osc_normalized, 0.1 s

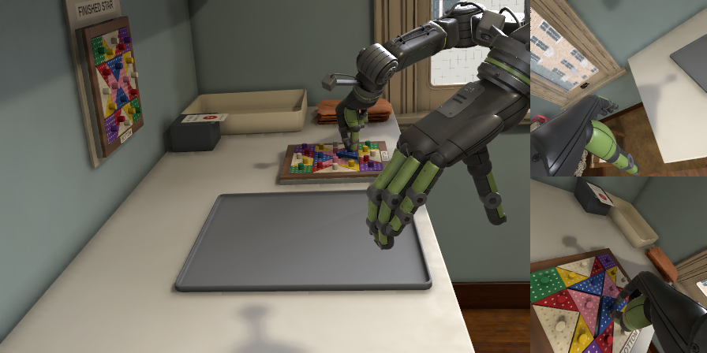R 393 -479 809, 0 0 -100, 23 -97 0, 1, tips 15 34 124, 16 57 126, 7 44 66, -10 41 59, -21 40 53. L 498 316 971, 0 0 -100, -100 0 0, 96, tips 15 12 123, 21 -106 124, 4 -106 125, -13 -107 122, -28 -104 102. Base. Camera 709 846 1223, -8 -94 -33, -99 11 -8

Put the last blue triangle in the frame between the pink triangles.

[-0.002, -0.002, -0.007, 0.000, 0.001, -0.014, 1.00, 0.000, 0.000, 0.000, 0.000, 0.000, 0.000, 0.000, 0.000, 0.000, 0.000, 0.000, 0.000, 0.000, 0.000, 0.000, 0.000, 0.000, 0.000, 0.000, 0.000, 0.000, -1.00, 0.000, 0.000, 0.000, 0.000, 0.000, 0.000, 0.000, 0.000, 0.000, 0.000, 0.000, 0.000, 0.000, 0.000, 0.000, 0.000, 0.000, 0.000]
